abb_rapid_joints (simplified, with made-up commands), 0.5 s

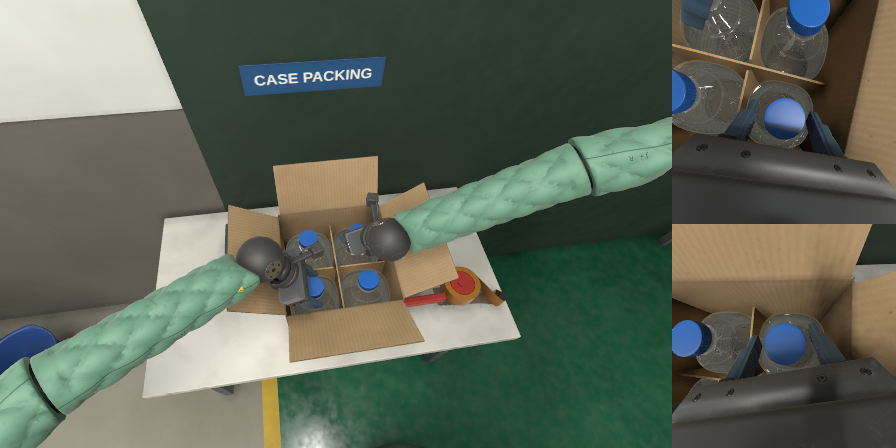R joints 120 18 -128 114 -117 52 100, 766 52 244, 58 10 -81, 17 -99 0, 66. L joints 110 59 -116 122 -68 55 -41, 642 189 244, -4 -47 -88, -100 7 0, 66. Torso joints 626. Camera 344 235 1014, 51 -15 -85, -24 -97 3
T_ROB_R: MoveAbsJ [119.6,17.5,-127.7,114.3,-117.3,52.2,99.8], v10, fine, tool0;
T_ROB_R: g_MoveTo 65.8;
T_ROB_L: MoveAbsJ [109.8,59.0,-116.1,122.0,-67.9,54.6,-41.5], v10, fine, tool0;
T_ROB_L: g_MoveTo 65.9;
Set_torso [625.7];

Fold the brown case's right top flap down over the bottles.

T_ROB_R: MoveAbsJ [123.7,19.1,-126.4,116.9,-113.7,52.9,97.8], v80, fine, tool0;
T_ROB_R: g_MoveTo 56.8;
T_ROB_L: MoveAbsJ [109.9,59.0,-116.1,122.1,-67.8,54.7,-41.4], v10, fine, tool0;
Set_torso [624.8];
